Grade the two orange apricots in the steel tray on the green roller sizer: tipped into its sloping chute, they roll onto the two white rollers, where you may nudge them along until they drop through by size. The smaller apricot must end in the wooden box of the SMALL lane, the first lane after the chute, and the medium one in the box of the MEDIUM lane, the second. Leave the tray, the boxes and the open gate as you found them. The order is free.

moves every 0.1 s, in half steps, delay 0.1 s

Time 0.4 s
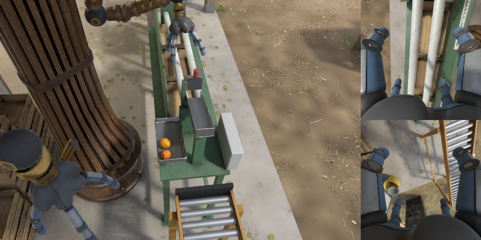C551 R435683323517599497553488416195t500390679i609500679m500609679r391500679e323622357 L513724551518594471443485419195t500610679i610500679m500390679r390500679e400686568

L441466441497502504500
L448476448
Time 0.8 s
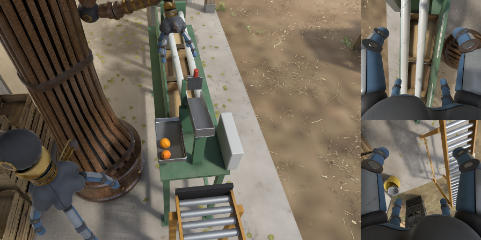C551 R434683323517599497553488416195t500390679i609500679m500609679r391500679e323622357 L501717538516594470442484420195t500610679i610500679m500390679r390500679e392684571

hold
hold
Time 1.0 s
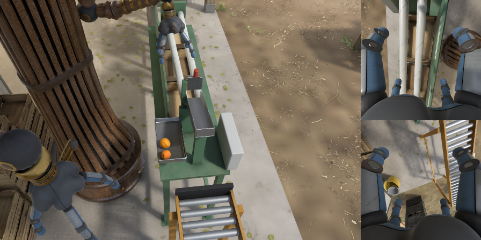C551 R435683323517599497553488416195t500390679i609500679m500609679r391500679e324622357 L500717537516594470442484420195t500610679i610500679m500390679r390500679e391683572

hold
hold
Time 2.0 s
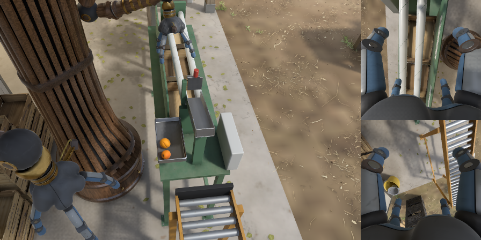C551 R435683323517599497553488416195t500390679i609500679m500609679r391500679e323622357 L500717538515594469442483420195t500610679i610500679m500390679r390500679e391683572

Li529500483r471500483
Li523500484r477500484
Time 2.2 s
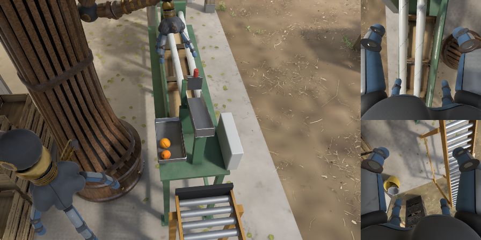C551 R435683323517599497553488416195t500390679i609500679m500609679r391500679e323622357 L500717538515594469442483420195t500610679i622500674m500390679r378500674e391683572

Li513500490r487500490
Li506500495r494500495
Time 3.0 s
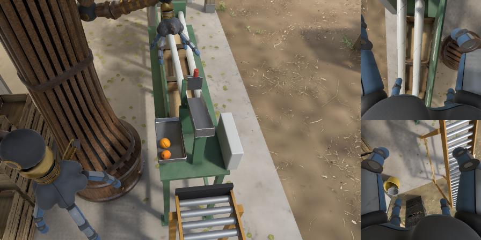C551 R435687326517598496553488416195t500390679i609500679m500609679r391500679e323625358 L497717534515594469442483421187t500603679i646500657m500397679r354500657e388682573

R505578566497498491500e482552535 L437500428497502504500t500494500m500511500
R505580566497498491500e481556539 L436498426497502504500t500496500m500511500
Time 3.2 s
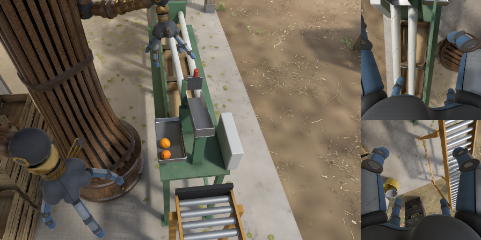C551 R436695332520598495553485416195t500390679i609500679m500609679r391500679e320631362 L491717527514594468441482421172t500596679i646500657m500404679r354500657e384680575

R507582566498500489500e480558545 L438496422495504503500t500495500m500511500
R508582568496498489500e479558549 L441494419495504503500t500493500m500511500
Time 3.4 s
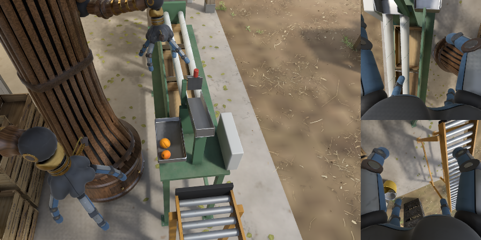C551 R436704339524597495553483417195t500390679i609500679m500609679r391500679e318637367 L484717518513594468441481421162t500593679i646500657m500411679r354500657e381679577

R506582568496498489500e481556551 L452494415495504503500t500492500m500511500
R504580568496498489500e479554553 L463498410495504505500t500492500m500512500
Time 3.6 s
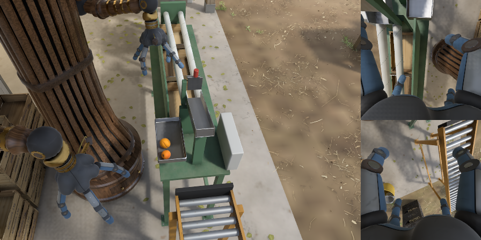C551 R437713346528596493552479417195t500390679i609500679m500609679r391500679e316644372 L477716509511594467440479422152t500589679i646500657m500418679r354500657e379678578

R505580566496500487500e480550555 L478502407495504505500t500492500m500512500
R507582566496500487500 L490508405495504505500t500492500m500512500
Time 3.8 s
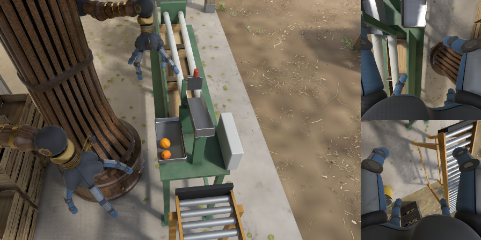C551 R438722353532594492552476418195t500390679i609500679m500609679r391500679e314650378 L473715498510593465440478423140t500584679i646500657m500425679r354500657e382679577

R506582568496498487500 L503512403495504503500t500492500m500512500
R506582568496498487500 L509516400495504503500t500492500m500512500
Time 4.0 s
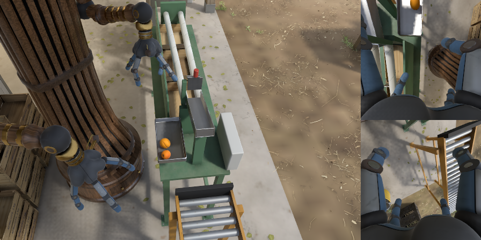C551 R439731360536593491551472418195t500390679i609500679m500609679r391500679e312656385 L471716487507593464439476424127t500579679i646500657m500432679r354500657e387682574

R505582566498498487500 L511518400495504505500t500492500m500512500
R503582565496498487500 L515518401495504505500t500489500m500512500
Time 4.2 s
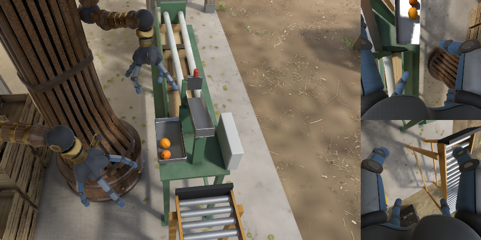C551 R440740368541591490550468419195t500390679i609500679m500609679r391500679e310661392 L472718476506593463439474425115t500574679i646500657m500439679r354500657e394685568

R504580568496498489500e492526545 L519520402495504503500t500488500m500513500
R504580568496500489500e499512520 L519522404495504503500t500488500m500513500
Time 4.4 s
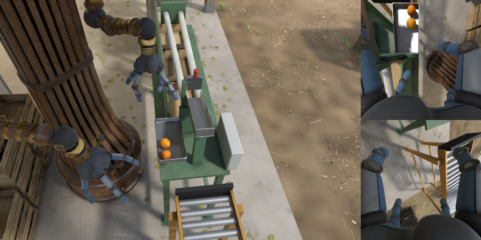C551 R441749375546588489549465420195t500390679i609500679m500609679r391500679e308666399 L474720464503593462438472426102t500568679i646500657m500446679r354500657e402687562

R507582566498500487500e503504505 L519522404495504503500t500487500m500513500
R507582566498498487500e511510508 L520522406495504503500t500487500m500512500
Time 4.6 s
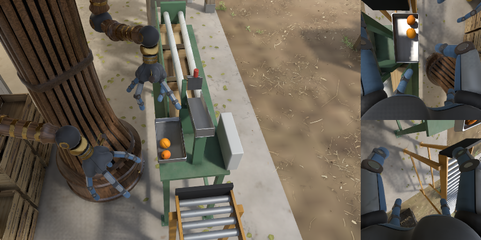C551 R442758382549586488547461421195t500390679i609500679m500609679r391500679e308667402 L476722453502592461437471428086t500560679i646500657m500454679r354500657e410689556

R505582566496498489500e515516517 L528522407495502503500t500487500m500506500
R505582566496498489500e519520521 L534522408493502503500t500487500m500505500
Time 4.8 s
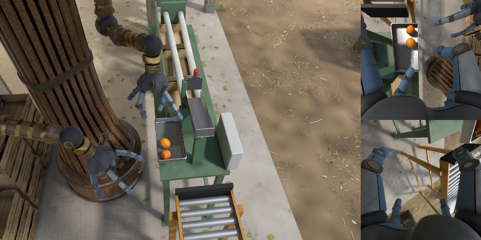C551 R443767389554583487546458421195t500390679i609500679m500609679r391500679e310669404 L478724442500592461437469429070t500551679i646500657m500461679r354500657e418689550

R505582566498498489500e523524532 L540522411493502503500t500487500
R504582568497500491500e526526535 L545524418495502503500t500496498i499500501m500507497r501500501
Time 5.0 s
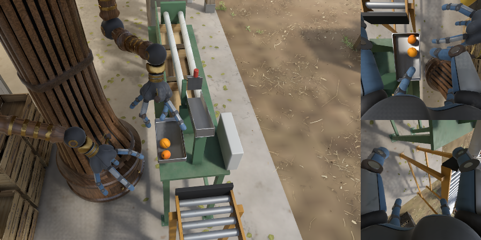C551 R444776396557581486545455423195t500390679i609500679m500609679r391500679e312671407 L481727431498591460437468430059t500543679i646500657m500464679r354500657e426689544

R507580566497500491500e534528536 L543530426495502503500t500491495i493500506m500517492r507500506
R509582565497498491500e537530543 L539538438496502501500t500497499i499500500m500502499r501500500
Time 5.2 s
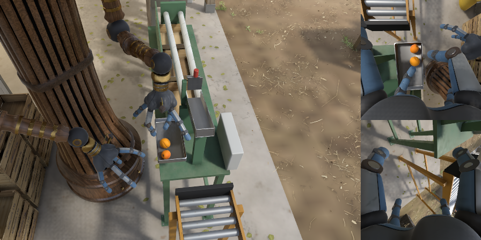C551 R445785403560578486543453423195t500390679i609500679m500609679r391500679e315675411 L486729421496591459437466430050t500537679i646500657m500467679r354500657e434688537

R514574557e545528542 L527542460496502501500t500491498i497500503m500507497r503500503
R525562545498500498500e552526538 L511546482t500488496i493500505m500512494r507500505
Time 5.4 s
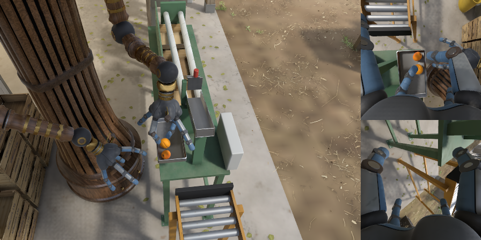C551 R446794410563576485542451424195t500390679i609500679m500609679r391500679e319678417 L490734414495591458436465431037t500533676i642500661m500476675r358500661e440686532

R531546530e553520521 L501534496t500486494i492500506m500517491r508500506
R533532518e549512511 L500516502t500507503i504500496m500488505r496500496
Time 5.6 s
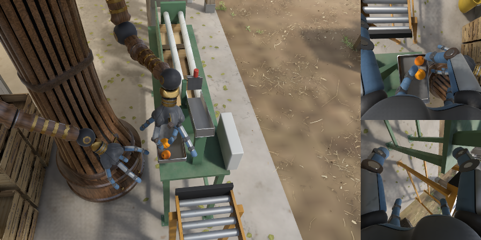C551 R449801415564575485541450424195t500390679i609500679m500609679r391500679e325681422 L492739411494591458436464432029t500527675i642500661m500478674r358500661e441685530

R525518508e534506504 Lt500512506
Re514502500 Li508500494r492500494
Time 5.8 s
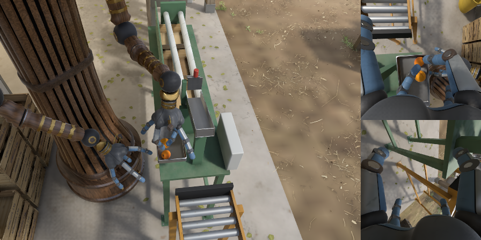C551 R453805417564575485541449424195t500390679i609500679m500609679r391500679e330683424 L491740411495590457436464432018t500523673i638500664m500485670r362500664e441686530

L499500504
Lr499500499
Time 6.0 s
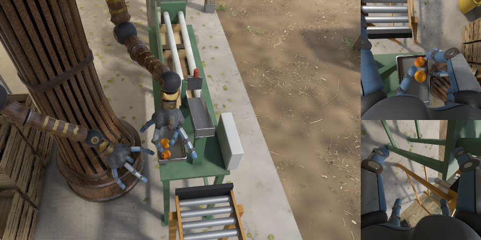C551 R454806417564575485541450424195t500390679i609500679m500609679r391500679e332684425 L492741411495590457436464432045t500533678i645500658m500469678r355500658e441686530

hold
hold
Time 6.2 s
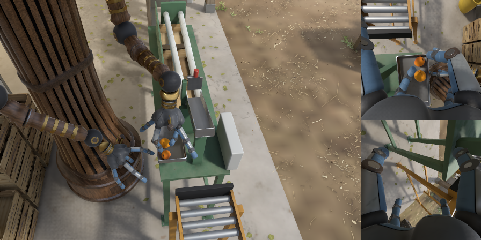C551 R454806417564575485541450424195t500390679i609500679m500609679r391500679e332684425 L491740411495590457436464432048t500534679i646500658m500467678r354500658e441686530

hold
R499502504
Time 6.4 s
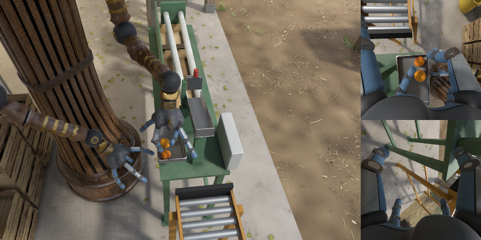C551 R454806417564575485541450424195t500390679i609500679m500609679r391500679e332684425 L491740411495590457436464432048t500534679i646500658m500467678r354500657e441686530

hold
hold
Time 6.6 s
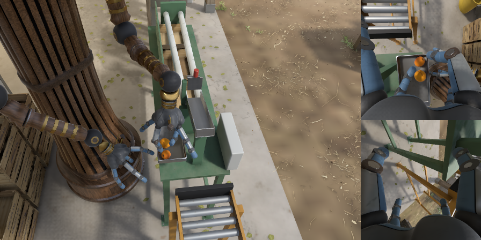C551 R454806417564575485541450424195t500390679i609500679m500609679r391500679e332684425 L492740411495590457436464432048t500534679i646500658m500467678r354500657e441686530

R500502502 L500504502
L501522504500502500500
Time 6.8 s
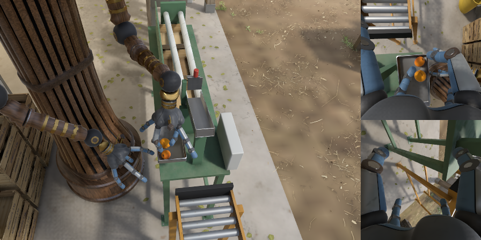C551 R454806417564575485541450424195t500390679i609500679m500609679r391500679e332684425 L492740411495590457436464432048t500534679i646500658m500467678r354500657e441686530

L505542509500504500500
L504552511
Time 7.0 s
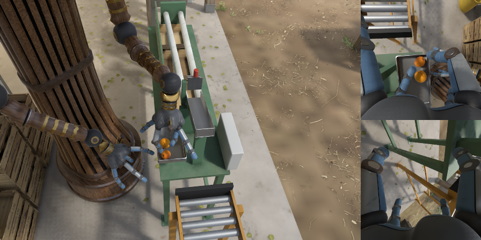C551 R454806417564575485541450424195t500390679i609500679m500609679r391500679e332684425 L492744411494590457435464433048t500534679i646500658m500467678r354500657e441686530

L502552513500502500500
L498544510
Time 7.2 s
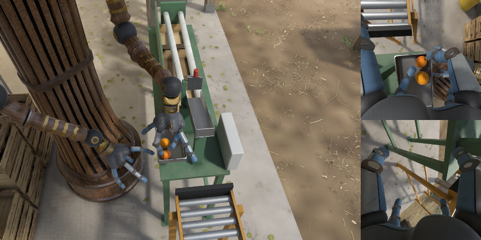C551 R454806417564575485541450424195t500390679i609500679m500609679r391500679e332684425 L492750412494590458435464433048t500534679i646500658m500467678r354500657e441686531

L495532505
L493526503
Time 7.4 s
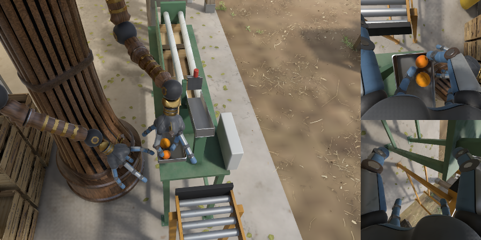C551 R454806417564575485541450424195t500390679i609500679m500609679r391500679e332684425 L492754413493590458435464434048t500534679i646500658m500467678r354500657e441686531

L495526503
L497516504
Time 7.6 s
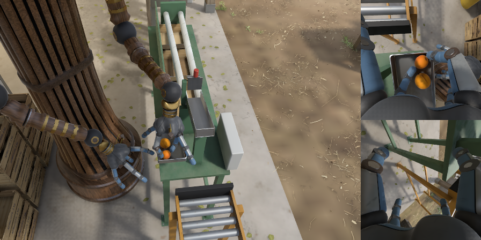C551 R454806417564575485541450424195t500390679i609500679m500609679r391500679e332684425 L492757413493590458435464433048t500534679i646500658m500467678r354500657e440686531

hold
hold
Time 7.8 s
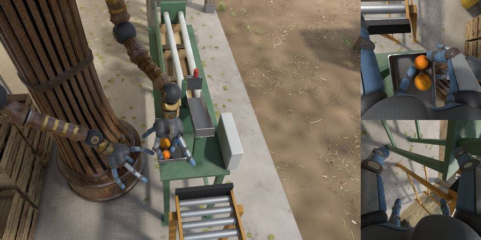C551 R454806417564575485541450424195t500390679i609500679m500609679r391500679e332684425 L492758413494590457435464433048t500534679i646500658m500467678r354500657e440686531

Lt500495500m500504500
hold
Lt500495500m500504500
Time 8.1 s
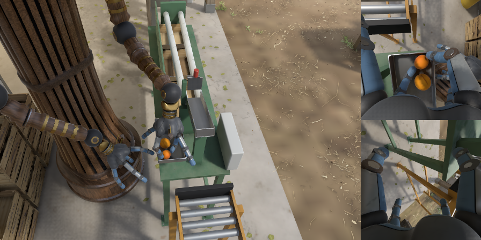C551 R454806417564575485541450424195t500390679i609500679m500609679r391500679e332684425 L492758413494590457435464433044t500532679i646500658m500468679r354500657e440686531

Lt500495500m500504500
Lt500495500m500504500
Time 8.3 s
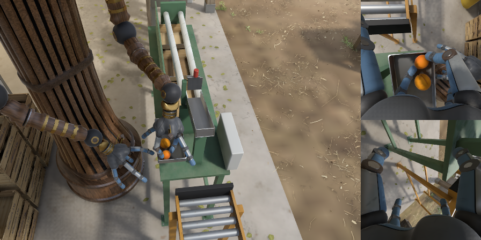C551 R454806417564575485541450424195t500390679i609500679m500609679r391500679e332684425 L492758413494590458435464433039t500529679i646500658m500470679r354500657e440686531

Lt500495500m500504500
Lt500498498m500503498r501500501
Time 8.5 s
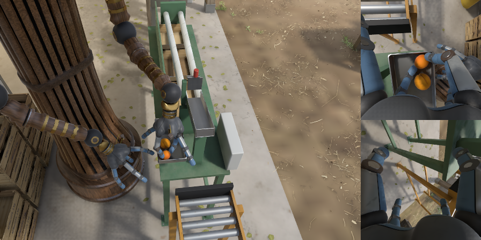C551 R454806417564575485541450424195t500390679i609500679m500609679r391500679e332684425 L492758413494590458435464433036t500527679i646500658m500471679r354500657e440686531

Lt500496497i497500502m500508496r504500504
Lt500494496i492500507m500511494r508500506
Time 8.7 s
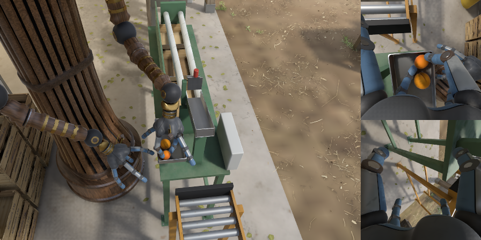C551 R454806417564575485541450424195t500390679i609500679m500609679r391500679e332684425 L492758413494590458435464433035t500526679i646500658m500472679r354500658e440686531

Lr508500506
Li492500506m500509496r508500506
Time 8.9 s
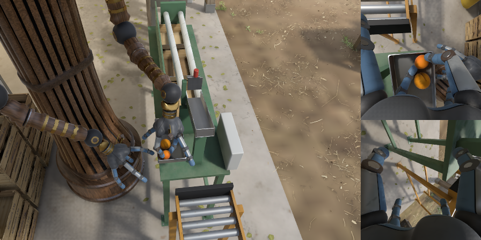C551 R454806417564575485541450424195t500390679i609500679m500609679r391500679e332684425 L492758413494590458435464433033t500526678i641500662m500473678r360500662e440686531

Li492500506r508500506
Li492500506r508500505
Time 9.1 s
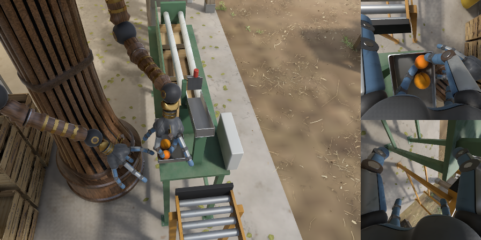C551 R454806417564575485541450424195t500390679i609500679m500609679r391500679e332684425 L492758413494590458435464433033t500526678i636500666m500473678r364500665e440686531

Li492500505r508500505
Lr508500505
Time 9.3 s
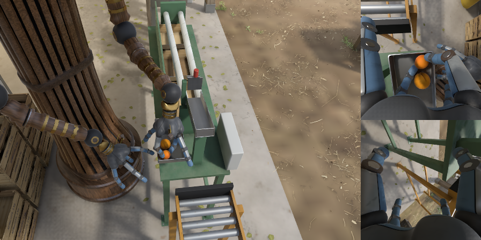C551 R454806417564575485541450424195t500390679i609500679m500609679r391500679e332684425 L492758413494590458435464433032t500526678i632500669m500474678r369500669e440686531

Li497500502r508500505
Li495500503r508500504
